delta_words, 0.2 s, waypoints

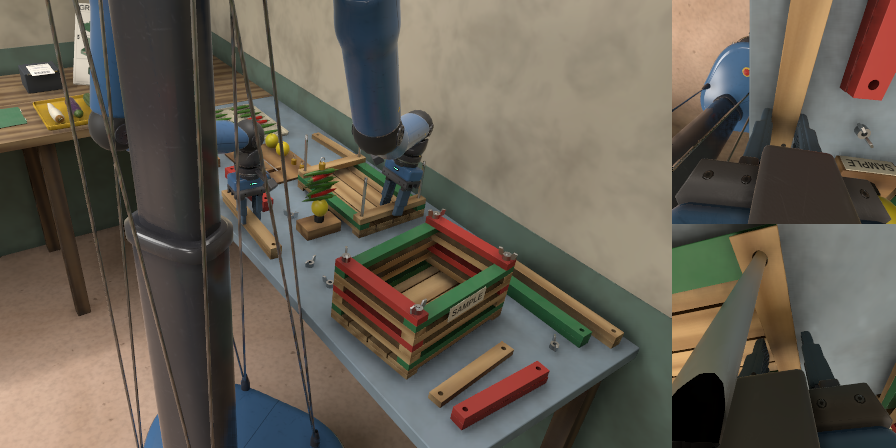R 197 787 1301, -18 98 -12, 56 0 -83, 42. L -166 811 1252, 0 100 0, 85 0 52, 29. Base. Camera 843, 4 55 84, 100 -7 0

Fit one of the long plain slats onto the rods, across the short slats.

R right 0 tipaway 0 L down 1 tipaway 0 close 29 B500500500
